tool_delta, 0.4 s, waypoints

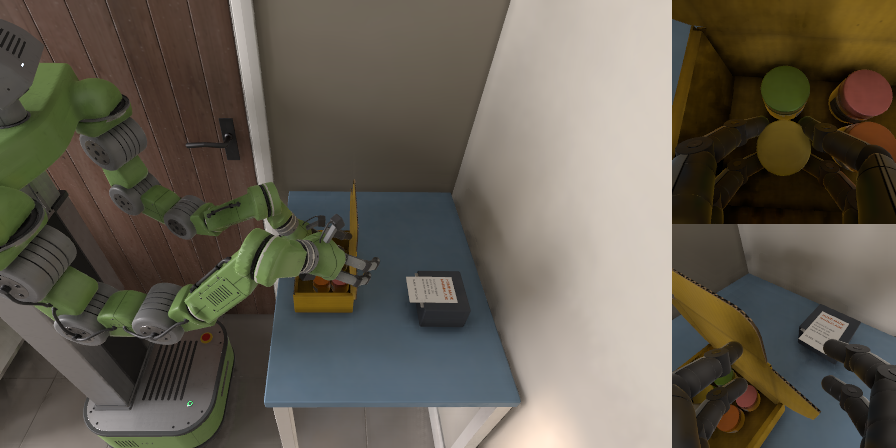R 54 619 530, 64 57 51, 62 0 -78, 69, tips 19 -43 147, 18 42 147, -18 43 147, -18 -43 147. L -26 816 683, 51 86 2, 5 0 -100, 24, tips 19 19 146, 18 -21 146, -18 -23 147, -18 22 147. Base. Camera 852, 1 70 71, 100 -2 0

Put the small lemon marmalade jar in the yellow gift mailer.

R500500500500500500501t500500500i500500500m500501500r500500500 L501500498500500500503t500502500i500498500m500499500r500502500 B500500500
